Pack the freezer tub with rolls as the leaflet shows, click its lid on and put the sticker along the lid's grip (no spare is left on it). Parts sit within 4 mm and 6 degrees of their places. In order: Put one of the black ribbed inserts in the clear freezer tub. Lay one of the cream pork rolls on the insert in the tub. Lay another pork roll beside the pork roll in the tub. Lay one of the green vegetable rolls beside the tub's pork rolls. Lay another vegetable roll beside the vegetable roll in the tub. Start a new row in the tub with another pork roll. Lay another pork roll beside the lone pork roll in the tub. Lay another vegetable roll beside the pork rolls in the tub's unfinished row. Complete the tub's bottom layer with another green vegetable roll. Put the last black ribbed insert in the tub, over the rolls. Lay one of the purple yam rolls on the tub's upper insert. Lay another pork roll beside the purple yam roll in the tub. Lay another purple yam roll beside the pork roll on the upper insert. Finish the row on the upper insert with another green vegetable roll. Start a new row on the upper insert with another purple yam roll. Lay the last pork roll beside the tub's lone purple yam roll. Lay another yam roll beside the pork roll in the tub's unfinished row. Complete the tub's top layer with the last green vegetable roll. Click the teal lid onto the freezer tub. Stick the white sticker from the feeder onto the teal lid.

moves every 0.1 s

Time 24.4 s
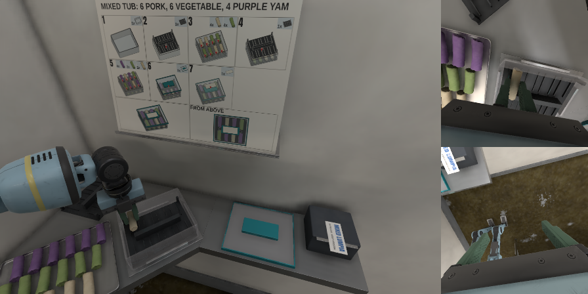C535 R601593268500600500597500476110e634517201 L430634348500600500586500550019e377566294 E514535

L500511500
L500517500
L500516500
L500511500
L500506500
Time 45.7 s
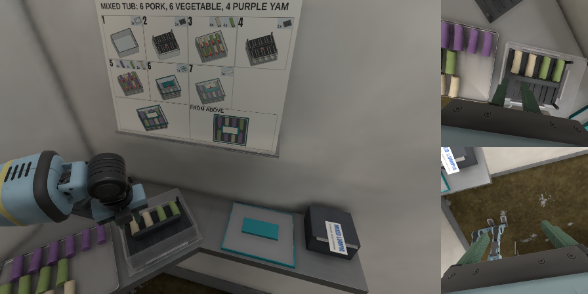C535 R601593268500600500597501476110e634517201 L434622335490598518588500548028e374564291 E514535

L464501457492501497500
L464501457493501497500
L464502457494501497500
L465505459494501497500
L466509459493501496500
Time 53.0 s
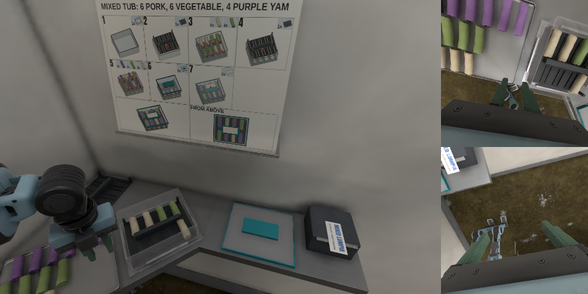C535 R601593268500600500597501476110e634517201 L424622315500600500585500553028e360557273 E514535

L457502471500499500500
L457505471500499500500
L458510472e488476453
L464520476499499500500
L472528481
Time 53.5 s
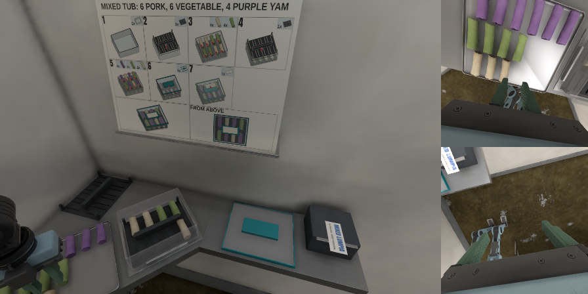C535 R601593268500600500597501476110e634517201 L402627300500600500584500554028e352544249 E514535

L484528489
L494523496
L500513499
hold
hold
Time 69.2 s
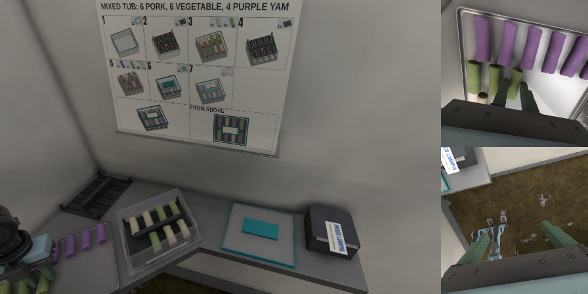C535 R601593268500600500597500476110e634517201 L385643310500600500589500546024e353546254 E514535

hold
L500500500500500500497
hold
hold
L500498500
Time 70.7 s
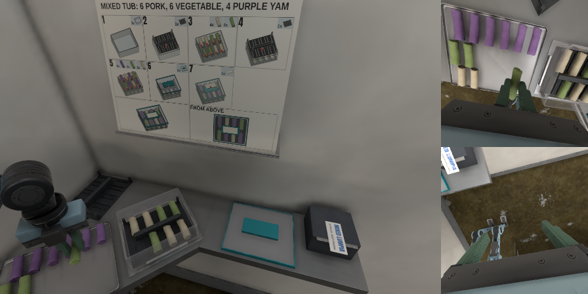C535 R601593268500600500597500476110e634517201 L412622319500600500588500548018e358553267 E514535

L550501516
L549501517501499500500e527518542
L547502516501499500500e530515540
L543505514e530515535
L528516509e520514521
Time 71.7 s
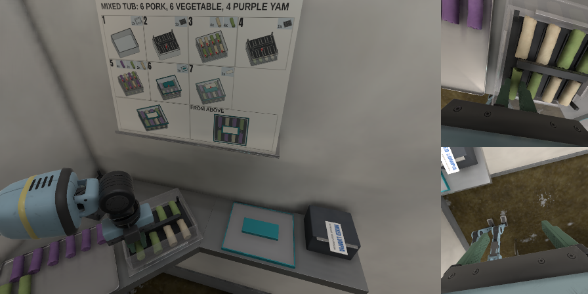C535 R601593268500600500597500476110e634517201 L441639329500600500586500550018e376570291 E514535

L500509500
hold
hold
hold
L500500500500500500510
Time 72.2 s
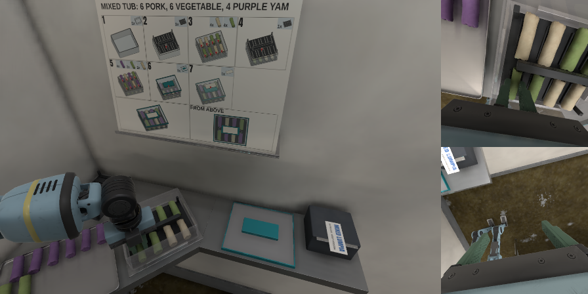C535 R601593268500600500597500476110e634517201 L441641329500600500586500551018e376571291 E514535

hold
hold
hold
L500493500
L500481500
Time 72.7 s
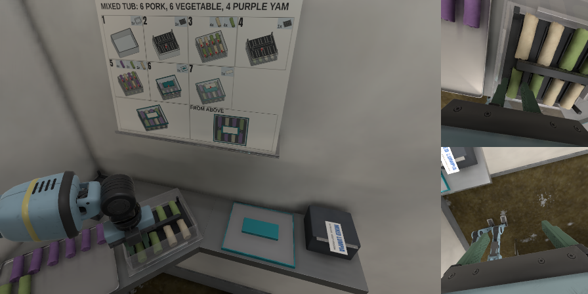C535 R601593268500600500597500476110e634517201 L441639329500600500586500551028e376571291 E514535

L499468501
L497457503500501500500
L488461511501505500500
L474477525503510501500
L465492534505514501500e490488491
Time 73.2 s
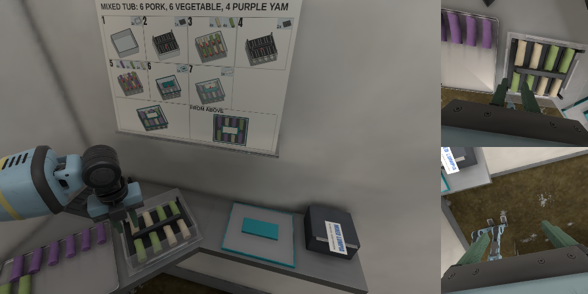C535 R601593268500600500597500476110e634517201 L434622336499600503591499542028e372564289 E514535

L461499538505516500500e490489491
L460500539505516500500
L460501538505516501500
L460500539506516501500
L460501538506516501500
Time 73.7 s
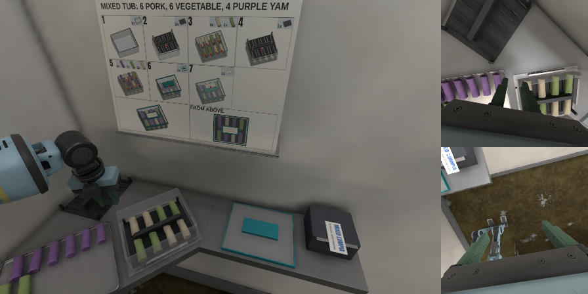C535 R601593268500600500597500476110e634517201 L412622357501599513599498513028e369561286 E514535

L460501538506515501500
L461501538505513500500
L462503538505512500500
L461505538505513501500
L465510534505515501500
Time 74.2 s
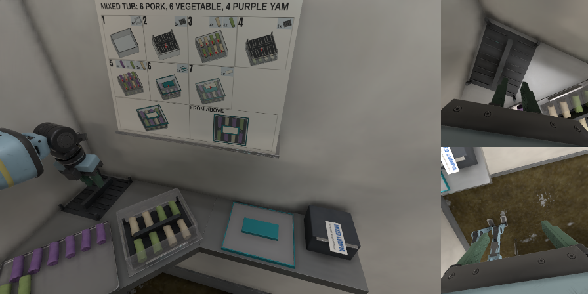C535 R601593268500600500597500476110e634517201 L391624377504598521599498487028e372562289 E514535

L471514529506515501500e513505513
L481519520505512501500
L492521509
L499519502
hold
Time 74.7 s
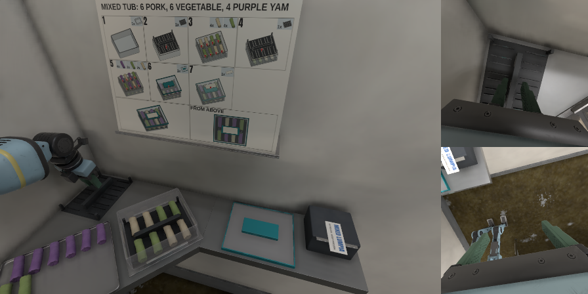C535 R601594268500600500597500476110e634517201 L384633384507597525597500474028e377566294 E514535

L501502500
hold
hold
L500509500
L500518500
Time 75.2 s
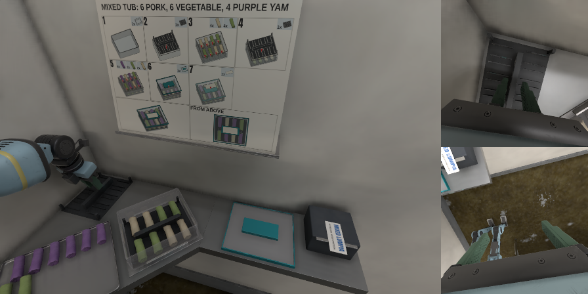C535 R601594268500600500597500476110e634517202 L384636384506597525597500474028e378567294 E514535

L501522500
L500517500
L500510499
L500503500
hold
hold
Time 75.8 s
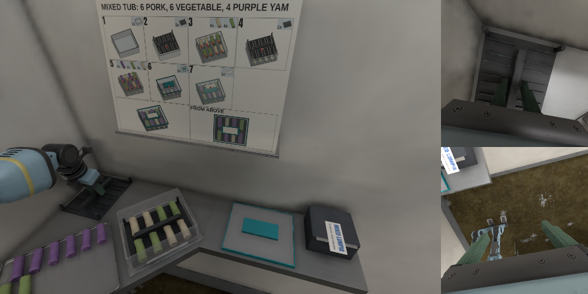C535 R601593268500600500597500476110e634517201 L384642384506597525597500474028e380570295 E514535

L500500500500500500472
hold
hold
hold
L500498500
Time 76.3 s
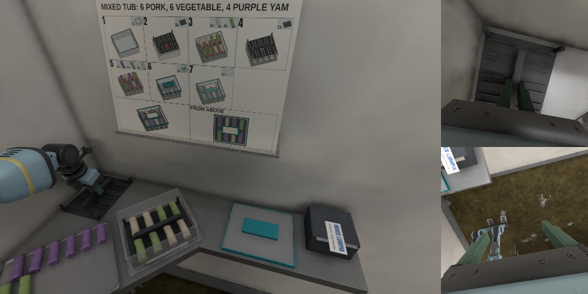C535 R601594268500600500597500476110e634517201 L384642384506597525597500474014e380570295 E514535

L500487500
L500473500
L500458499
L502450496
L511456484e480478484
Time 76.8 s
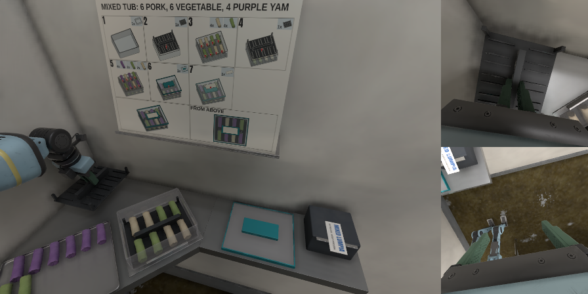C535 R601593268500600500597500476110e634517201 L384626383506597525597501474013e375564292 E514535

L521471471500501500500
L534487467500508500500
L545495470500515499500
L551500473500518499500
L552501476501519500500
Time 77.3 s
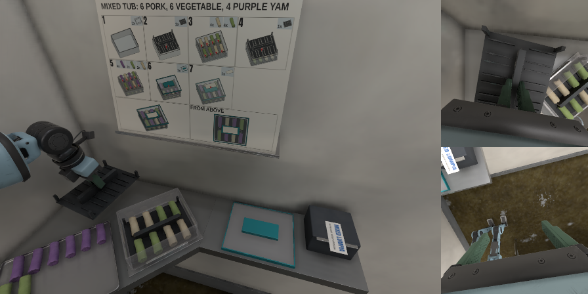C535 R601593268500600500597500476110e634517201 L403617368510596525591501458013e367559283 E514535

L553501476501520500500
L553500476501520499500
L554500475501520499500
L553500476501520500500e508502510
L552500476501518500500e511502513
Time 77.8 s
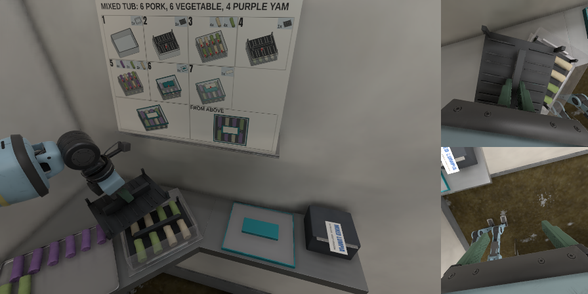C535 R601593268500600500597500476110e634517201 L431618355519596522569503428013e369561286 E514535

L550500477501517500500
L539503481501514500500
L527505487500512499500
L513506494500507499500
L504507498
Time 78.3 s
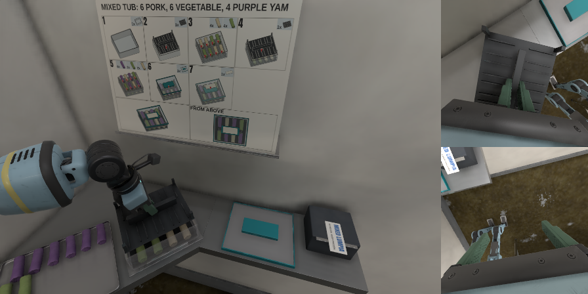C535 R601594268500600500597500476110e634517201 L450620347524595518550504414013e374564292 E514535

hold
L500501500
hold
hold
L501503502500500501500
L501506503
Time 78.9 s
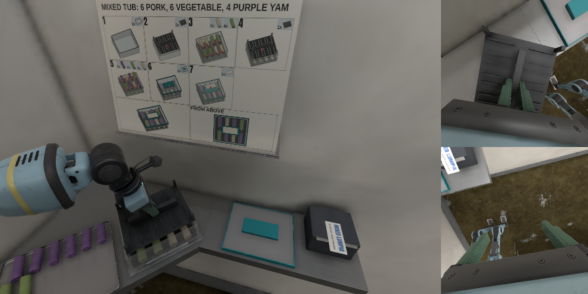C535 R601594268500600500597500476110e634517202 L450622347523596518550504414013e375565292 E514535

L501507501
L500505499
L500503498
L499502497499500500500
L499504498498500501500
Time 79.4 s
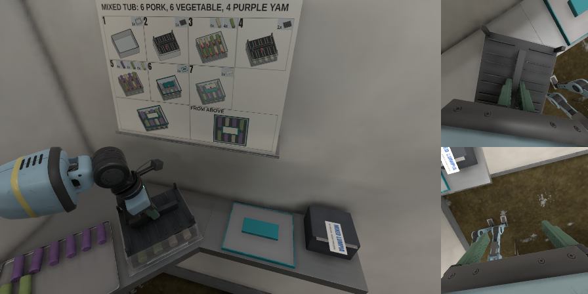C535 R601594268500600500597500476110e634517201 L450625346523596517550503414013e375566292 E514535

L499507500497500501500
L501513501497500501500
L501517501497500501500
L500516500
L500511500
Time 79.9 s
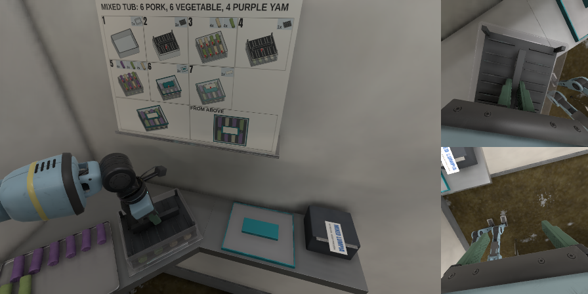C535 R601594268500600500597500476110e634517201 L450632347521597513550500414013e378568293 E514535

L500506500
L500502500
hold
hold
L500501500500500500515
hold
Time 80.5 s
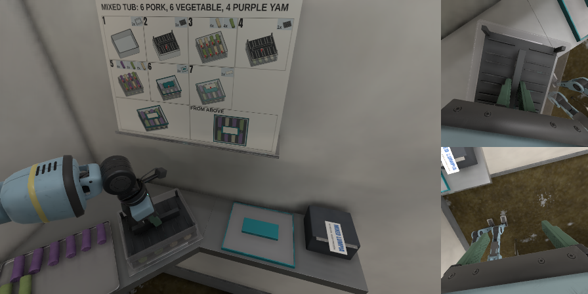C535 R601594268500600500597500476110e634517202 L450633347522597513550501414023e378569293 E514535

L500500500
hold
L500493500
L500481500
L495474500499495501500
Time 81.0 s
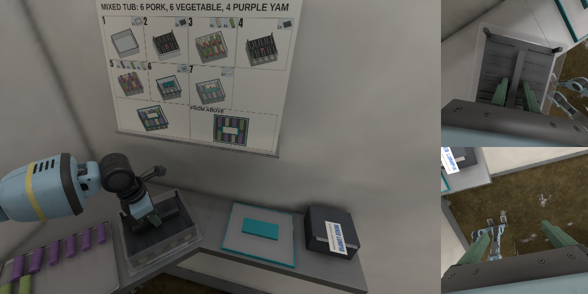C535 R601594268500600500597500476110e634517201 L450629347522597514550501413028e377568293 E514535

L488478499497485501500e494487498
L479486499496477501500
L472494499495473502500
L469498498495472502500
L470500497495472501500
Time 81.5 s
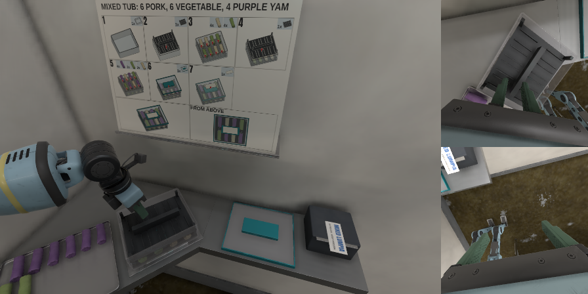C535 R601593268500600500597500476110e634517201 L439622346514598514580497440028e372563289 E514535

L471500497495471501500
L471500498495471502500
L471500498495472502500
L472500497495472501500
L472501497495471501500
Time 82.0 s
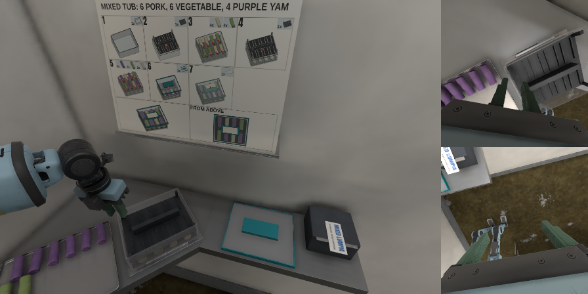C535 R601593268500600500597500476110e634517201 L423622344506599510599495490028e367561283 E514535

L472502497495471502500
L473504497494471502500
L476506498495472502500
L479513498496476502500
L481523497497482501500e498500497
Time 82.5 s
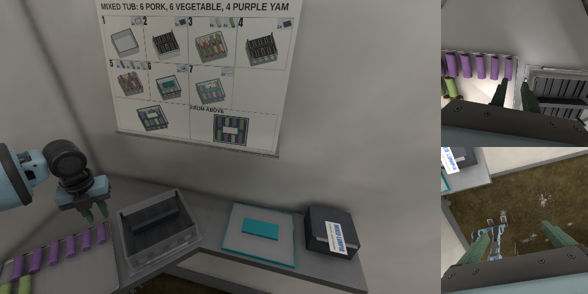C535 R601593268500600500597500476110e634517201 L410626343500600502591499541028e365560280 E514535

L485529498498489500500
L493527500499495500500
L499520499
L500509500
L500502500
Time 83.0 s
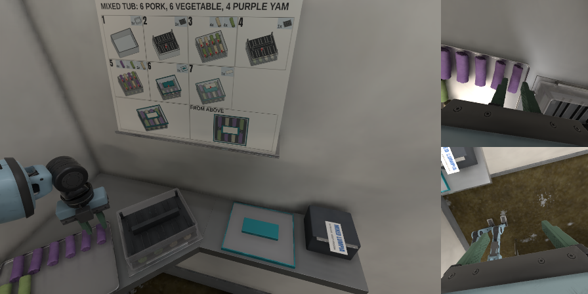C535 R601593268500600500597500476110e634517201 L405637342500600499586500550028e365562280 E514535

hold
hold
L500506500
L499513500
L499515500
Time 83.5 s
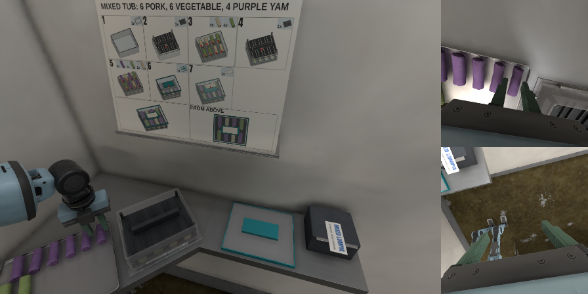C535 R601593268500600500597500476110e634517201 L405641343500600500586500550028e366563280 E514535

L500512500
L501507500
L500502500
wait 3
L500500500500500500497
L500500500500500500496
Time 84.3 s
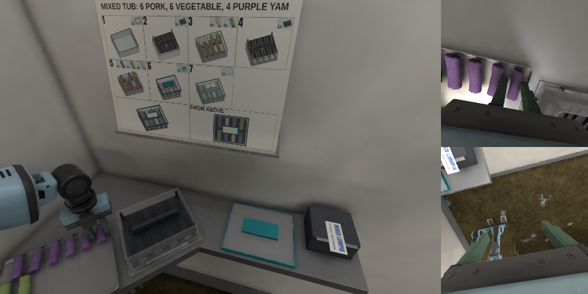C535 R601593268500600500597500476110e634517201 L405643343500600500587500550028e366564281 E514535

hold
L500500500500500500497
hold
L500500500500500500497
hold
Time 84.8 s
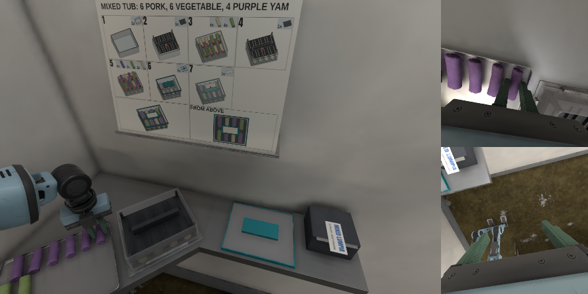C535 R601593268500600500597500476110e634517201 L405643343500600500587500550021e366564281 E514535

hold
L500498500
L500487500
L501474501500500500497
L505461502500500500496
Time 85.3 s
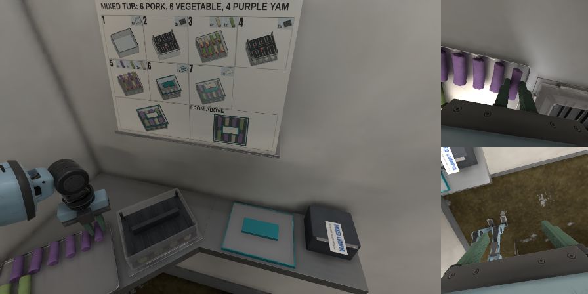C535 R601593268500600500597500476110e634517201 L405639342500600500586500550020e365562280 E514535

L513455503500500500509
L528463506500500500497
L543479508500500500496e517502524
L549494510500500500509
L546504510500500500509
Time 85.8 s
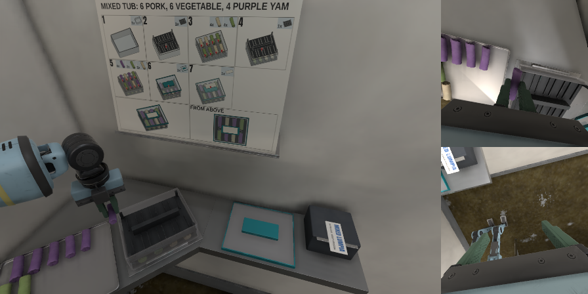C535 R601593268500600500597500476110e634517201 L422622346500600500586500550017e371562288 E514535

L529517506
L512526502
L502525500
L499519499
L500510500
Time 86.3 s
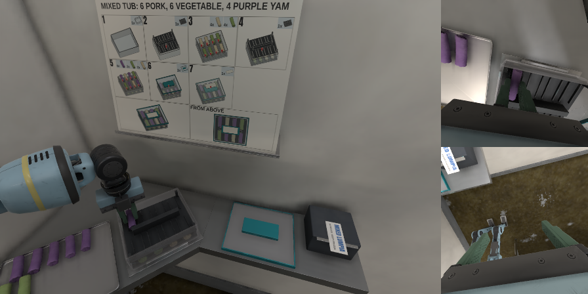C535 R601593268500600500597500476110e634517201 L430633347500600500586500550018e377567293 E514535

L500504500
hold
hold
L500500500500500500510
hold
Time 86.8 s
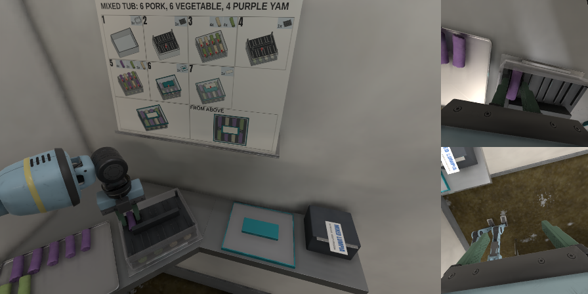C535 R601593268500600500597500476110e634517201 L430634347500600500586500550028e377568293 E514535

hold
hold
L500498500
L500489500
L498478498
L492473489
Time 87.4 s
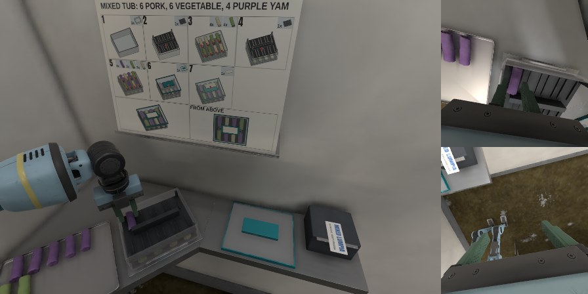C535 R601593268500600500597500476110e634517201 L429628347500600500586500550028e376566292 E514535

L484474479
L476484468
L471494461
L470499459
L470500459
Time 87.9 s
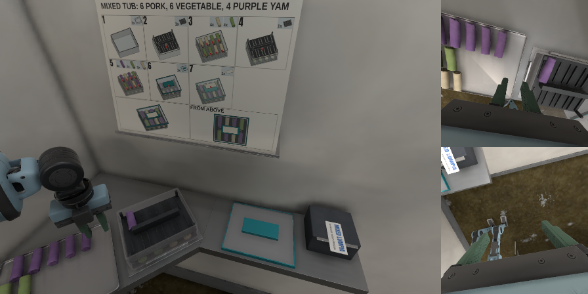C535 R601593268500600500597501476110e634517201 L416622328500600501586500550028e363558277 E514535

L470500458
L469500458
L469501458
L470503459e488473453
L470506459e492476453
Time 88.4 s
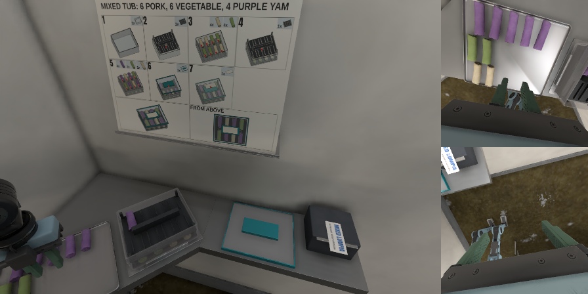C535 R601593268500600500597501476110e634517201 L399623306500600501586500550028e353544252 E514535

L471510461
L475520466
L480528473
L489528485
L496522495
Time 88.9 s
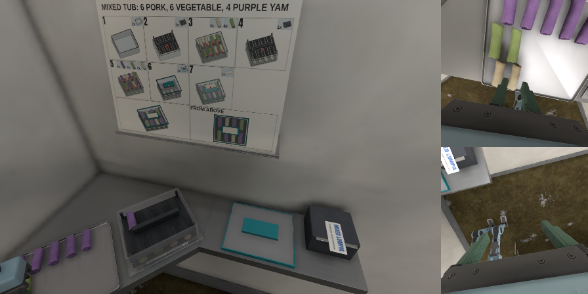C535 R601594268500600500597500476110e634517202 L389635292500600500587500550028e352537239 E514535

L500512500
L500504500
hold
hold
L500506501
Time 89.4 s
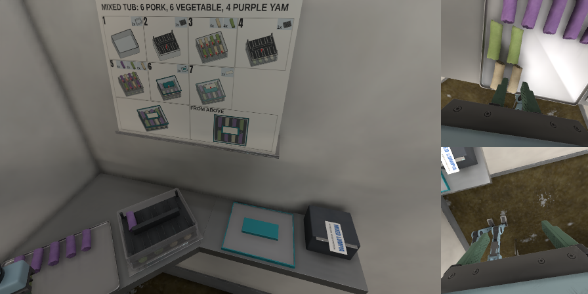C535 R601594268500600500597500476110e634517202 L389638292500600500586500550028e352538241 E514535

L500512502
L500514501
L500512500
L500507500
hold
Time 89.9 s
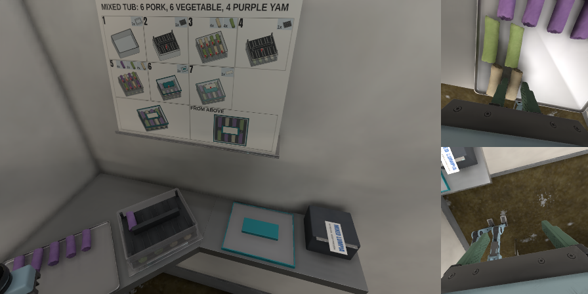C535 R601594268500600500597500476110e634517201 L389643293500600500586500550028e352540245 E514535

hold
L500500500500500500497
hold
L500500500500500500497
hold
L500500500500500500497
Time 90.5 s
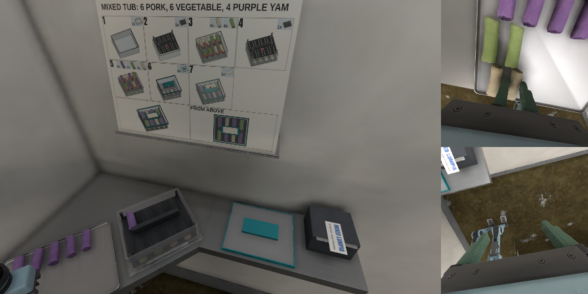C535 R601594268500600500597500476110e634517201 L389643293500600500586500550022e352540245 E514535

hold
L500498500
L500489500
L501477501500500500497
L504464505500500500496e500493484
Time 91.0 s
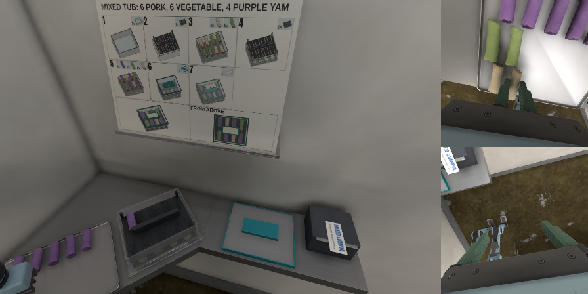C535 R601594268500600500597500476110e634517201 L389638293500600500586500550020e352538242 E514535

L509459511500500500509
L518465522500500500497
L527477533500500500496
L532488539499500500509
L533493541500500500509
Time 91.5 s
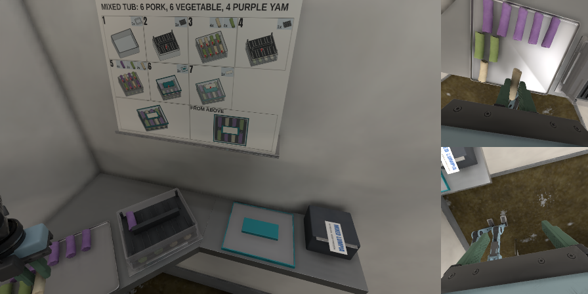C535 R601593268500600500597500476110e634517201 L400623306500600500586500550018e353543250 E514535

L534497541500500500509
L534499540
L534500540
L533501540
L534501541e527517545
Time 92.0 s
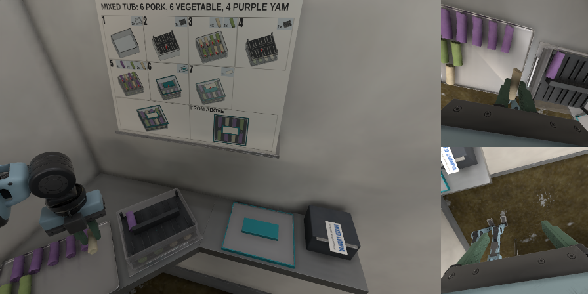C535 R601593268500600500597500476110e634517201 L418622327500600500586500550018e362558276 E514535

L534500540e529515542
L534499541e532514539
L533502539501500500500
L531504537
L526510531
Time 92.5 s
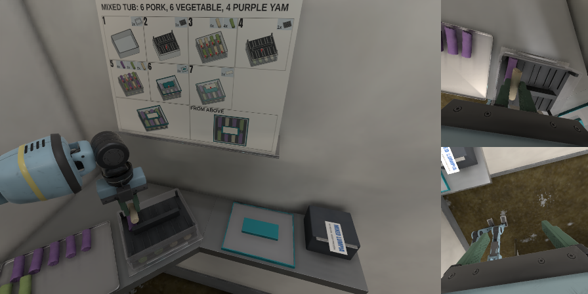C535 R601594268500600500597500476110e634517201 L436623348500600500586500551018e379565296 E514535

L515518519
L505525506
L500524500
L499518499
L500509500
